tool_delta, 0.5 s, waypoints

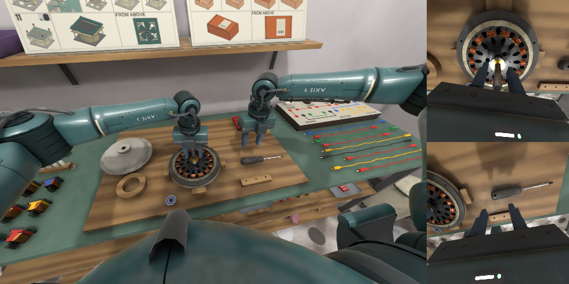R 139 370 375, 0 100 0, 98 0 22, 45. L -74 408 350, 0 100 0, 100 0 1, 40. Base. Camera 517, 0 70 71, 100 0 0

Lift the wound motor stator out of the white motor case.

L500500499500500500460
